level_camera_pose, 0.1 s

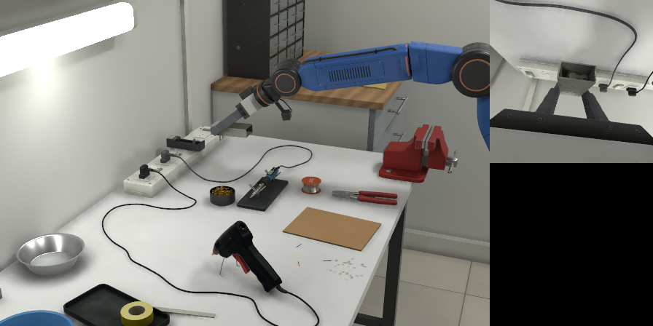R -76 674 1903, -71 64 29, -38 0 -92, 51. Camera 790, 0 38 92, 100 0 0
R481668726429564529462500408051

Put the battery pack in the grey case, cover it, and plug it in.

R475670734427561531462500408041
